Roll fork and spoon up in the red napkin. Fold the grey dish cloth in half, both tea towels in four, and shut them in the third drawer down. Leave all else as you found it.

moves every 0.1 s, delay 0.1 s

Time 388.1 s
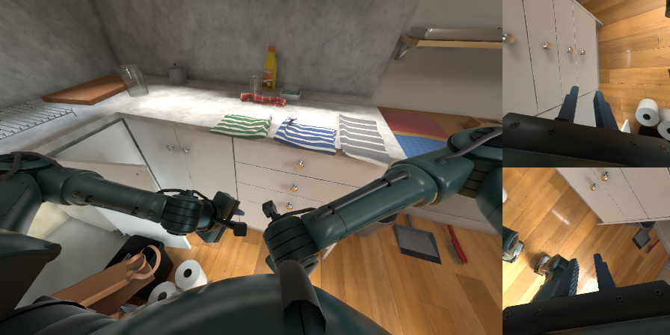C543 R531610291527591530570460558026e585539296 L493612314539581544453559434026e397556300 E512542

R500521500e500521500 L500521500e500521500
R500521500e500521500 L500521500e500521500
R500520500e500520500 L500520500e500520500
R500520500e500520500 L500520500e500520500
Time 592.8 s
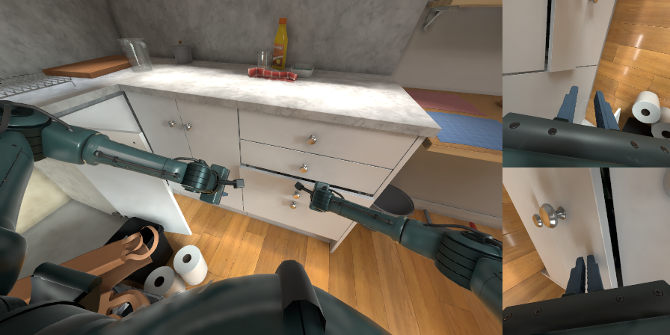C543 R572649371524568569523427564005e599579277 L480617347519582554473557423028e404536307 E512542

R501501505
R501501505
R501501506
R501501505
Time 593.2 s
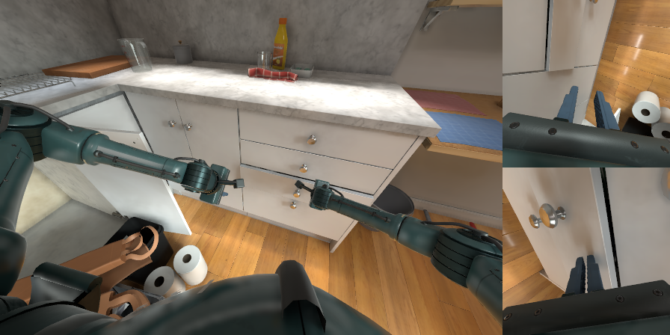C543 R573649373525568569523427564005e598579278 L480617347519582554473557423028e404536307 E512542

R501501505
R501500505
R501499505
R501500504
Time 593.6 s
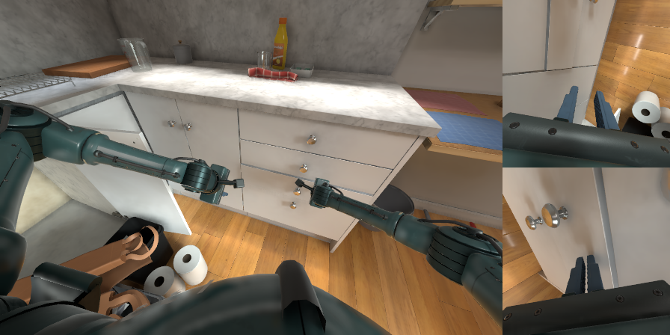C543 R573649375524568569523427564005e597579279 L480617347519582554473557422028e404536307 E512542

R501500504
R501500505
R501500505
R501500504
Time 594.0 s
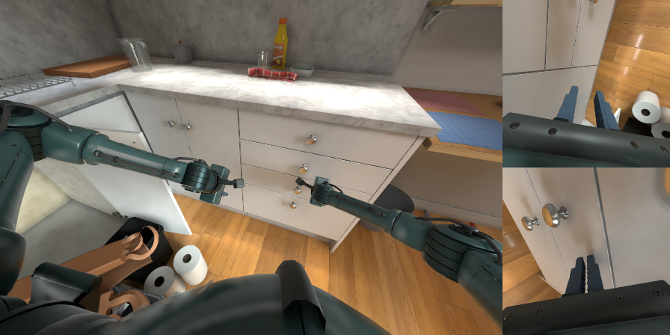C543 R574649377524568569523427564005e596579280 L480617347519582554473557422028e404536307 E512542

R502500504
R503500506501500500500
R500501500500500500500
hold
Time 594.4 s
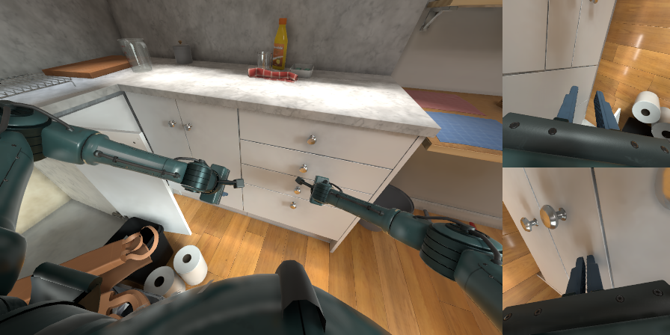C543 R574649378524568569523427565005e595579281 L480617347519582554473557423028e404536307 E512542

R500500500
hold
hold
hold
R500498495501500500500
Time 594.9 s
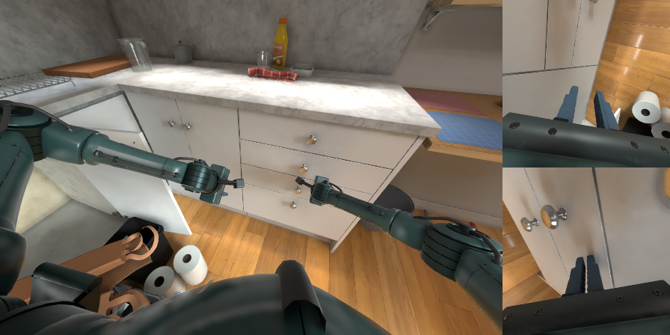C543 R574649377524569569523427565005e595579281 L480617347519582554473557422028e404536307 E512542

R500495488
R500494479499500501500
R499491474
R498491471
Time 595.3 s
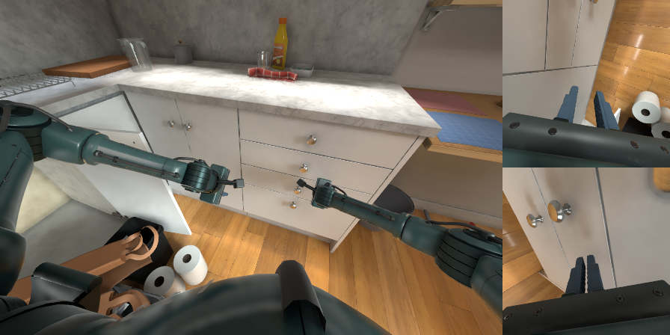C543 R574647371524569569523428565005e600578278 L480617347519582554473557423028e404536307 E512542

R498491473499500500500
R499493478
R500495484499500500500
R500497491
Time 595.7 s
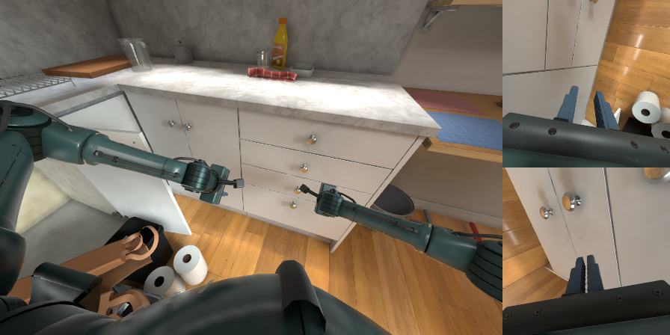C543 R574643361523570568523428566005e608577272 L480617347519582554473557423028e404536307 E512542

hold
hold
hold
R501496494499500501540 L500499499500500500540
R502492487499500501540 L500498497500500500540
